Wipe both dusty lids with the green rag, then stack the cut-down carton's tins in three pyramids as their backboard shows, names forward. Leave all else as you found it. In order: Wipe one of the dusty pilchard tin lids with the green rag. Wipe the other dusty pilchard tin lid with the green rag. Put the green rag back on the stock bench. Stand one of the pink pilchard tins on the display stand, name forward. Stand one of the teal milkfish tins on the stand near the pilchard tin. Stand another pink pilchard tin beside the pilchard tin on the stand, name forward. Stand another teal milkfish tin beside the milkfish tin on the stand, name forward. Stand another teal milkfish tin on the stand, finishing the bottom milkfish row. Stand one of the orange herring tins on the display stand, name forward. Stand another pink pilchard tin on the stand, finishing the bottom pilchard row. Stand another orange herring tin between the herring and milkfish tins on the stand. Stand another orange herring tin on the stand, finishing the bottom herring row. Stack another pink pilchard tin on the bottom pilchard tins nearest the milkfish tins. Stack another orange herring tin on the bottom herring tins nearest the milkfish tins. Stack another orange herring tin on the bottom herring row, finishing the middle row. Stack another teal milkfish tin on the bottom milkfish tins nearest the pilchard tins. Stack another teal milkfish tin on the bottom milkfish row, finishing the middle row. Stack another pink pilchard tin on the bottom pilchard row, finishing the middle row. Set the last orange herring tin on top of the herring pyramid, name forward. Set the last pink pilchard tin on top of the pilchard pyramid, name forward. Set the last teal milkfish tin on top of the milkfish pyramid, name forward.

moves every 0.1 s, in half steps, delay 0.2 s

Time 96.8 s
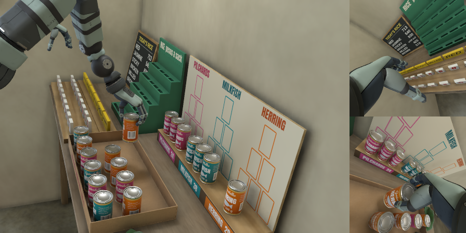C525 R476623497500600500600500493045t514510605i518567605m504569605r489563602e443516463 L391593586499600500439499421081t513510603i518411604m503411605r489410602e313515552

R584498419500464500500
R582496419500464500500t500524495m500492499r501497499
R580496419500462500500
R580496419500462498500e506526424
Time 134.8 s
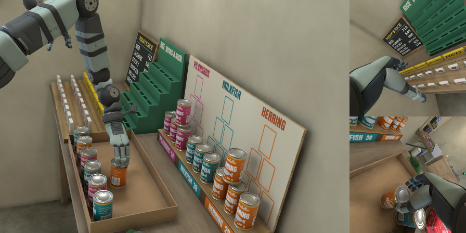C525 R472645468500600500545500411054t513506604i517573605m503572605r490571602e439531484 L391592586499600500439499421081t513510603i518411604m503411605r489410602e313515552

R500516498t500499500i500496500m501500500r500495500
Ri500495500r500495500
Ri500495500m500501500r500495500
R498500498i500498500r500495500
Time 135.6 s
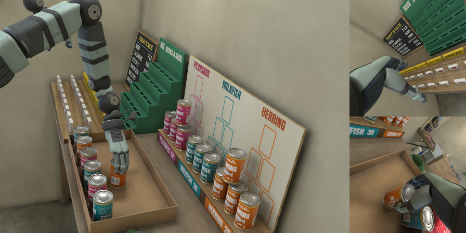C525 R472650468500600500545500411048t513507605i517566606m503569605r490563602e441537485 L391592586499600500439499421081t513510603i518411604m503411605r489410602e313515552

R499486496t501524495i499485497m500491498
R499462496t501524496
R507432493500496500500
R517408484500490500500
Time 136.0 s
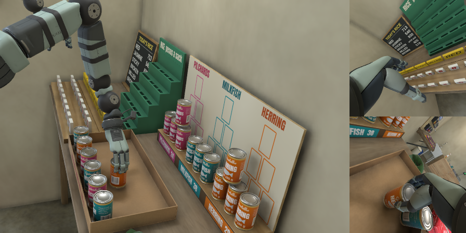C525 R472650468500600500545500411045t513509604i518566606m503568605r489563602e440536485 L391593586499600500439499421081t513510603i518411604m503411605r489410602e313515552

R541408470500478500500
R570434450500464500500
R592458438500452500500
R601468432500446500500
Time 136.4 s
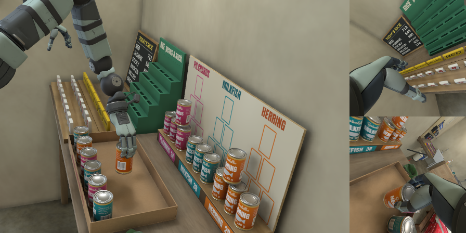C525 R479632464500600500555500417045t513509605i517566605m503568605r489563602e436522478 L390592586499600500439499421081t513510603i518411604m503411605r489410602e313515552

R601468432500444500500t499525496
R597468432500444500500
R597466432498442500500
R595466433498442498500
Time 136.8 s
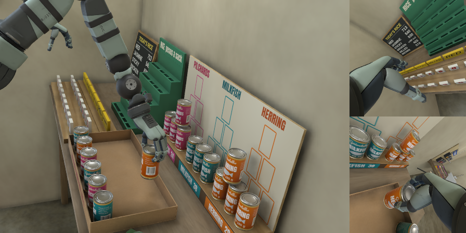C525 R500625451500600501583501444045t513509605i517566605m503568605r489563602e442517464 L391593586499600500439499421081t513510603i518411604m503411605r489410602e313515552

R595466433500442498500
R597466434500442500500
R598466436498444500500
R598468438500446500500
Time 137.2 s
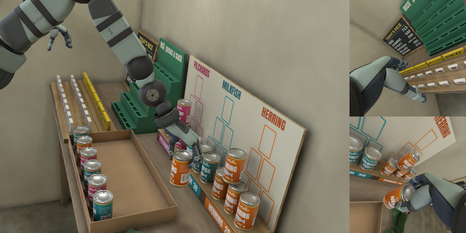C525 R519620438500600500597500477045t512508605i517565605m503568605r489563602e450516444 L391592585499600500439499421081t513510603i518411604m503411605r489410602e313515552

R599474454500454500500
R602484478500466498500
R588492501500480498500
R563496512500492498500
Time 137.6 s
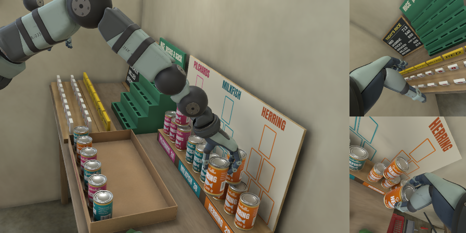C525 R543614425499600500599501517045t512508605i517565605m503568605r489563602e458525427 L391592585499600500439499421081t513510603i518411604m503411605r489410602e313515552

R538496515
R516494509
R503494504
R498496498500500498500
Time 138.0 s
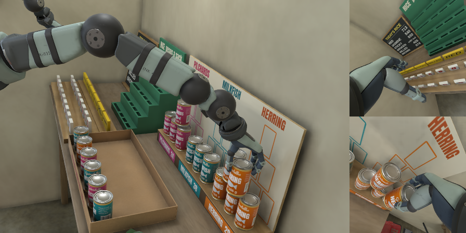C525 R556614427499600500597501523045t512508605i517565605m503568605r489563602e465539424 L391593586499600500439499421081t513510603i518411604m503411605r489410602e313515553

R498496498
hold
hold
hold
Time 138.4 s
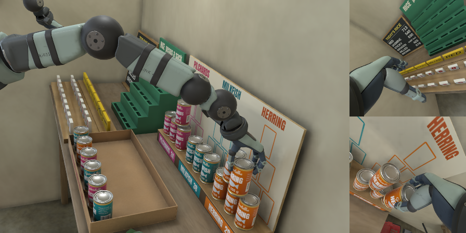C525 R556614427500600500597500523045t512508605i517565605m503568605r489563602e465541424 L391592585499600500439499421081t513510603i518411604m503411605r489410602e313515552

hold
R492494502
R492494502
hold
hold
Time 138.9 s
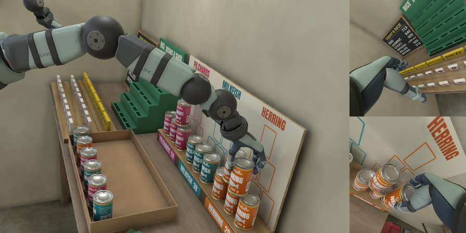C525 R556614427500600500597500523045t512508605i517565605m503568605r489563602e465540424 L391592585499600500439499421081t513510603i518411604m503411605r489410602e313515552

R507498507
R519500513
R521504512
R514506511
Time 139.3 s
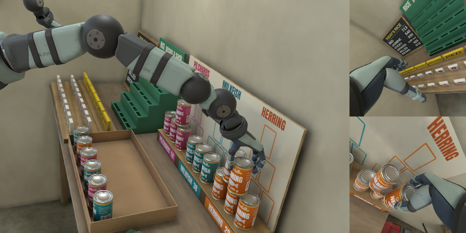C525 R557614428500600500597500523045t512508605i517565605m503568605r489563602e465541425 L391592585499600500439499421081t513510603i518411604m503411605r489410602e313515552

R507508507502500498500
R500508502
R496506499
hold
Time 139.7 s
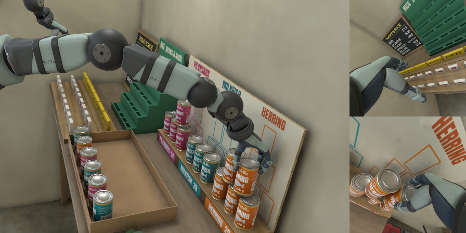C525 R561616430500600500597500523045t512508605i517565605m503568605r489563602e468547426 L391593585499600500439499421081t513510603i518411604m503411605r489410602e313515552

hold
hold
R496498499t500519497i500490498m501494499
R496496499t500507500i500497500m500498500r500499500
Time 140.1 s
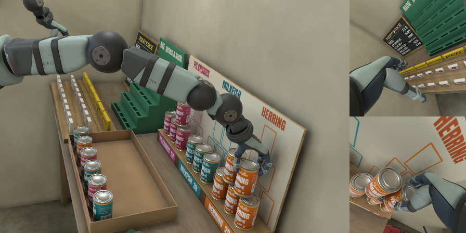C525 R561617430501600500597499523045t512508605i517565605m503568605r489563602e468548426 L391592585499600500439499421081t513510603i518411604m503411605r489410602e313515552

Rt500499500i500501500m500501500r500501500
hold
Ri500501500m500501500r500501500
Rt500499500i500501500m500501500r500501500
Rt500497500i500503500m500503500r500503500
Rt500494500i500509500m500506500r500509500
R496496501i500509500m500507500r500513500
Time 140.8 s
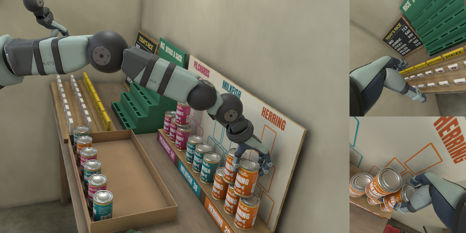C525 R561617430500600500597500523050t512506605i517568605m503570605r489565602e468548425 L391592585499600500439499421081t513510603i518411604m503411605r489410602e313515552

Rt500497500
R494494501r501505500
R494474499
R491450498t501501500
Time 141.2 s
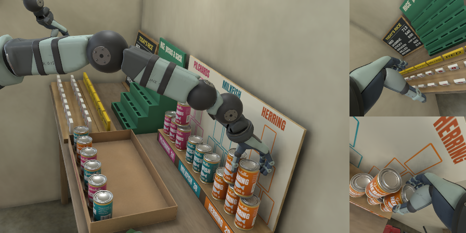C525 R561617430500600500597500523063t512501605i518577605m503577605r489577602e468548426 L391592585499600500439499421081t513510603i518411604m503411605r489410602e313515552

R469440490
R439446477500498500500
R407470471500490500500
R387502473500482500500
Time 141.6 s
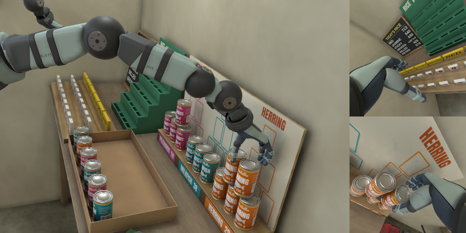C525 R557608429501600500597499523063t513501605i518577605m503577605r490578602e465541425 L391592586499600500439499421081t513510603i518411604m503411605r489410602e313515552

R380528482500474502500
R382542492498466502500e473462495
R384546500498462502500e486478511
R384546502500462502500e492488510
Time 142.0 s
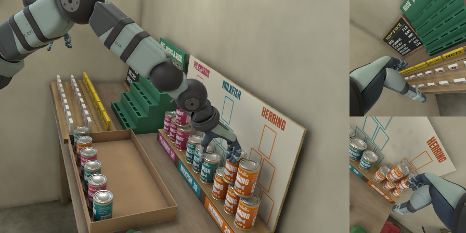C525 R535609425501600500593499538063t513501605i518577605m503577605r490578602e455523421 L391592585499600500439499421081t513510603i518411604m503411605r489410602e313515552

R384546502500462502500e500498512
R384544500500462500500e506506511
R384544498500462500500
R384544500500460502500
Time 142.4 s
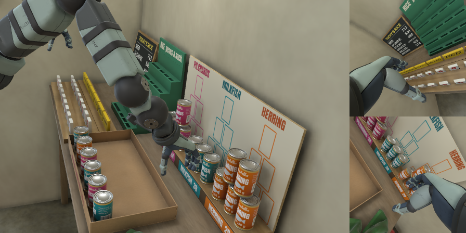C525 R511619425500600500579500562063t513501605i518577605m503577605r490578602e453519423 L391592585499600500439499421081t513510603i518411604m503411605r489410602e313515553

R386544500500460502500
R386544500500462502500
R390544501500470500500
R398540501500478500500
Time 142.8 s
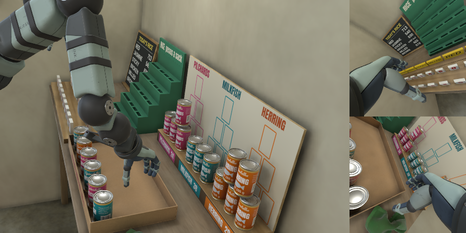C525 R487628425500600500559500581063t513501605i518577605m503577605r490578602e454522422 L391592585499600500439499421081t513510603i518411604m503411605r489410602e313515552

R425536500500486500500
R457534500
R480524500
R490512500
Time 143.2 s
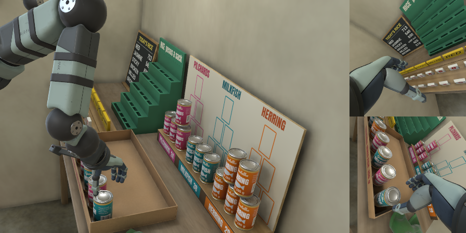C525 R469637425501600500547500588063t513501605i518577605m503577605r490577602e457527417 L391592585499600500439499421081t513510603i518411604m503411605r489410602e313515552

R496502499
hold
hold
hold
hold
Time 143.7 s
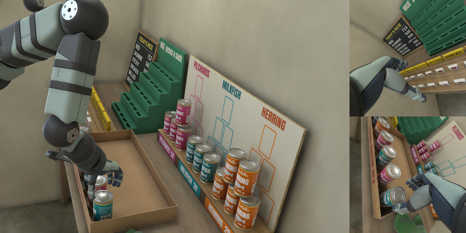C525 R467639425500600500547500589063t513501605i518577605m503577605r490577602e458530415 L391592585499600500439499421081t513510603i518411604m503411605r489410602e313515552

R500500498
hold
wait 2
R498512500t500503500i500497500m500497500r500497500
R498524502t500504500i500495500m500495500r500495500
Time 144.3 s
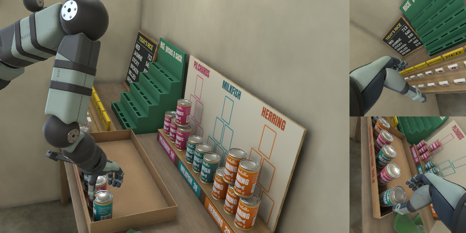C525 R468640425500600500547500589063t513501605i518577605m503577605r490577602e458530415 L391592585499600500439499421081t513510603i518411604m503411605r489410602e313515552

R498534500t500504500m500495500
R498536500500500500500t500504500i500495500m500495500r500495500
R498534500t500504500i500495500m500495500r500495500
R498526500t500504500i500495500m500495500r500495500
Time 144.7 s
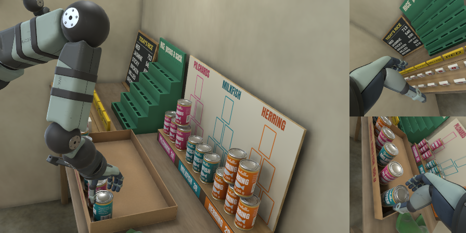C525 R468644425500600500547500588056t513505605i517573605m503573605r490573602e460534413 L391592585499600500439499421081t513510603i518411604m503411605r489410602e313515552

R496514499t500504500i500501500m500495500r500495500
Rt500503500i500498500m500499500r500495500
R498500498t500512499i500493499m500497499
Rt501520498i500487499m501494499
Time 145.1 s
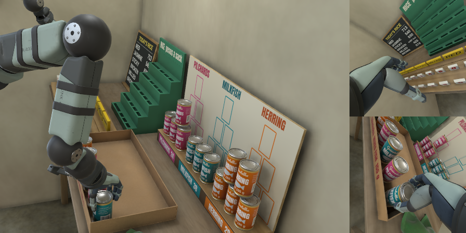C525 R468650425500600500547500588049t513507605i518569605m503569605r490568602e461539410 L391592585499600500439499421081t513510603i518411604m503411605r489410602e313515552

Rt501523496i500486498m501493498
Rt501524496i499485498m500491499
R498496500r500498500
R498476500
R498448500
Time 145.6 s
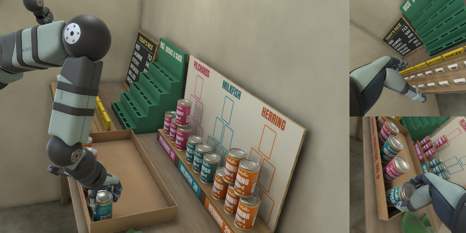C525 R468650425500600500547500588046t513510605i518569605m503569605r490564602e461539410 L391592585499600500439499421081t513510603i518411604m503411605r489410602e313515552

R498414500500498500500
R499390506500494500500
R515388524500488500500
R535404544500482500500
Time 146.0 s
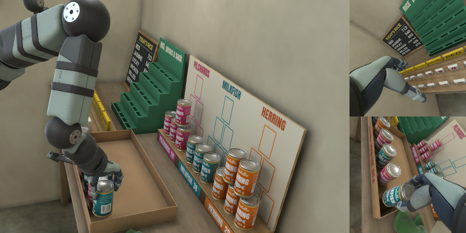C525 R468637425500600500546500589046t513510605i517568605m503568605r490563602e459531416 L391592585499600500439499421081t513510603i518411604m503411605r489410602e313516552

R555436565500478500500
R570464580500478500500
R578480589500478500500
R579482591500478500500
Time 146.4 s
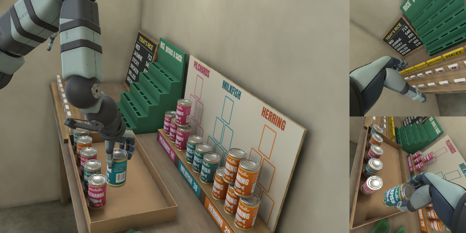C525 R475621434500600499535500594046t513510605i517568605m503568605r490563602e451517430 L391592586499600500439499421081t513510603i518411604m503411605r489410602e313515552

R576480589502476500500
R574478590502476500500
R574480590500478498500
R575480592500478498500
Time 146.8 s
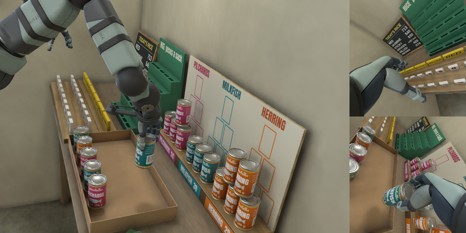C525 R494617455499600500517500599046t513510605i517568605m503568606r490563602e452518438 L391592586499600500439499421081t513510603i518411604m503411605r489410602e313515552

R577482591500478498500
R578484587500480500500
R577490573502484500500
R574496557502490498500
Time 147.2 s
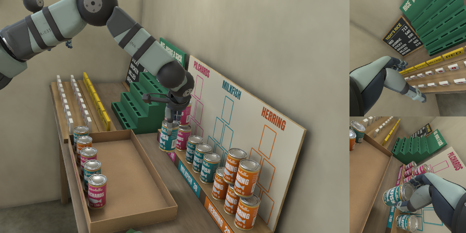C525 R510614475499600499501501600046t513510605i517568605m503568606r490563602e459527441 L391592586499600500439499421081t513510603i518411604m503411605r489410602e313515552

R563498541501494496500
R548498529
R532498516502500498500
R513496506
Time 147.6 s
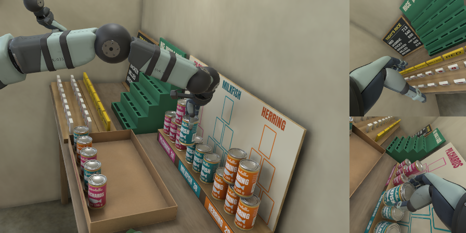C525 R525614486499600499494501600046t513510605i517568605m503568606r490563602e468547439 L391592585499600500439499421081t513510603i518411604m503411605r489410602e313515552

R500494502
R496494501
hold
hold
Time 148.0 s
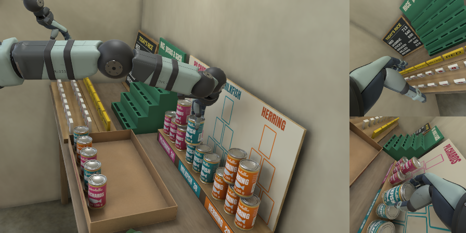C525 R529614487499600499494500600046t513510605i517568605m503568606r490563602e470556439 L391592585499600500439499421081t513510603i518411604m503411605r489410602e313515552

hold
hold
R492496502
R490496502
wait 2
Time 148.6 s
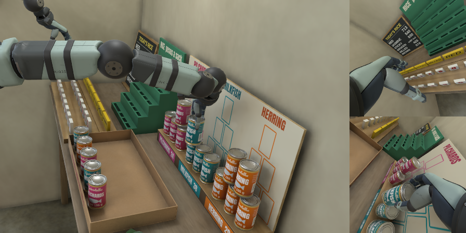C525 R529614487500600500494500600046t513510605i517568605m503568606r490563602e470556439 L391592585499600500439499421081t513510603i518411604m503411605r489410602e313515552

hold
R507494503
R520492506
R522496508
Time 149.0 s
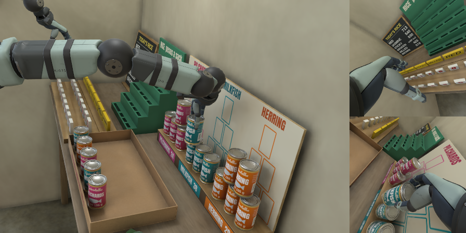C525 R529614487500600500494500600046t513510605i517568605m503568606r490563602e469555439 L391592585499600500439499421081t513510603i518411604m503411605r489410602e313515552

R515504505
R505510503
R496510501
R494504499
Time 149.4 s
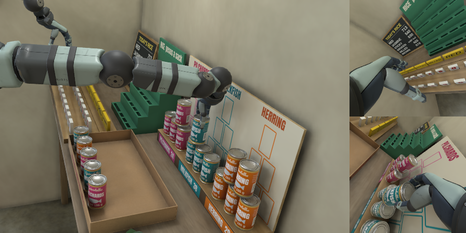C525 R534615489499600500494500600046t513510605i517568605m503568606r490563602e470563442 L391592586499600500439499421081t513510603i518411604m503411605r489410602e313515552

hold
hold
hold
Rt501518498i500489499m501493499
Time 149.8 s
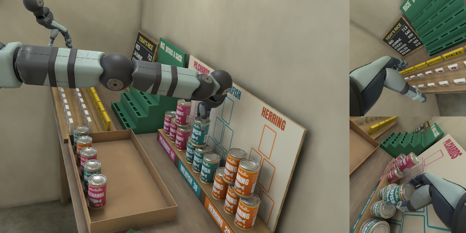C525 R534616489500600500494500600046t513510605i517568605m503568605r490563602e470565442 L391592585499600500439499421081t513510603i518411604m503411605r489410602e313515552

R494496501t500506500i500496500m500498500
R494494499t500499500i500501500m500501500r500501500
hold
Ri500501500m500501500r500502500
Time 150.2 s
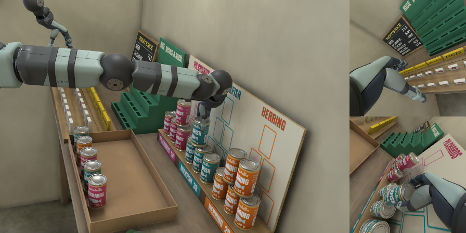C525 R534616489500600500494500600047t513509605i518569605m503568606r490563602e470565442 L391592585499600500439499421081t513510603i518411604m503411605r489410602e313515552

R494496499t500499500i500501500m500501500r500502500
Rt500498500i500503500m500503500r500504500
Rt500494500i500506500m500506500r500508500
Rt500494500i500506500m500507500r500512500
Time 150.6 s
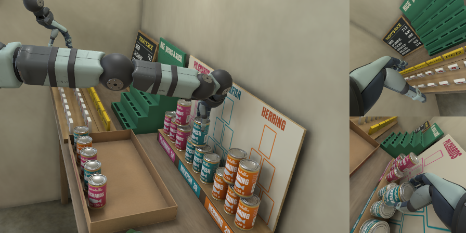C525 R534616489500600500494500600051t513507605i518571605m503570606r490565602e470565442 L391592585499600500439499421081t513510603i518411604m503411605r489410602e313515552

Rm501505500
R494494499
R493474497
R491454498t500501500
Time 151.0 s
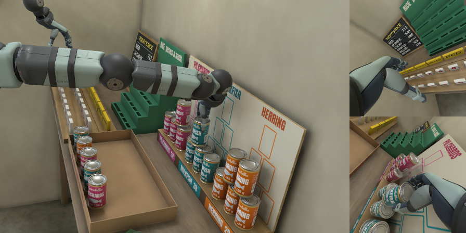C525 R534616489500600500494500600063t513501605i518577605m503577606r490576602e470565442 L391592585499600500439499421081t513510603i518411604m503411605r489410602e313515552

R476446490502500498500t500501500
R456452484
R443468476500498500500
R438486475500492502500
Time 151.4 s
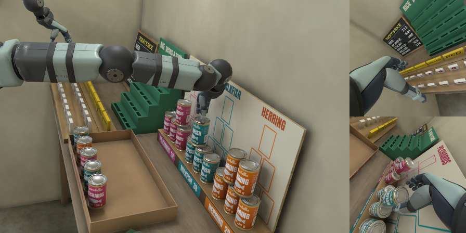C525 R532608488501600500494500600063t513501605i518577605m504577606r490577602e470559441 L391593586499600500439499421081t513510603i518411604m503411605r489410602e313515552

R436500474500490502500
R434508474498488500500
R423520470498484500500e468428526
R408534465500476500500e469436516
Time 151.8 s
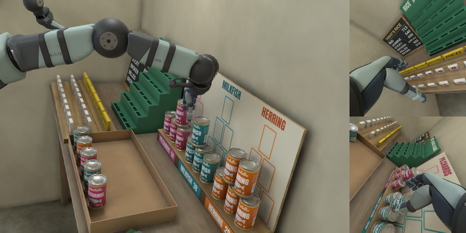C525 R520605484500600501489499599063t513501605i518577605m504577606r490577602e467544440 L391592585499600500439499421081t513510603i518411604m503411605r489410602e313515552

R397542461500472500500e471450520
R395546461500470500500e476466523
R396548465498470502500e483480528
R396550465498470502500
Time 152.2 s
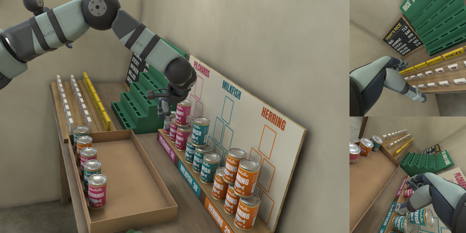C525 R504611478501600501474500597063t513501605i518577605m504577606r490577602e460530445 L391592585499600500439499421081t513510603i518411604m503411605r489410602e313515552

R396550467500470500500e488494533
R394548466500472500500e489496527
R396546465500480500500e491500528
R396546465500490500500
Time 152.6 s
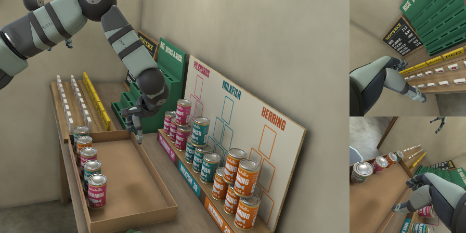C525 R479624470501600501452500588063t513501605i518577605m504577606r490577602e456526451 L391593586499600500439499421081t513510603i518411604m503411605r489410602e313515552

R402546468
R413544472
R439538479
R465532488
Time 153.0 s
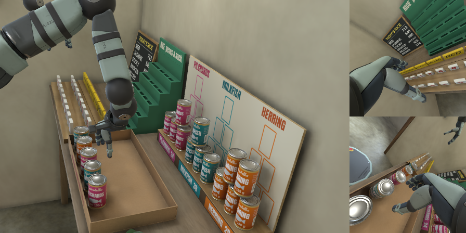C525 R459633463501600501446500584063t513501605i518577605m504577606r490577602e455527457 L391592585499600500439499421081t513510603i518411604m503411605r489410602e313515552

R485522495
R491510498
R496502499
hold
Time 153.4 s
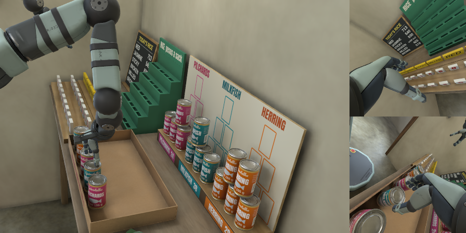C525 R452639460501600501446500584063t513501605i518577605m504577606r490577602e457532458 L391592586499600500439499421081t513510603i518411604m503411605r489410602e313515552

hold
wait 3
R500498498500498500500
R502498498
R502500498
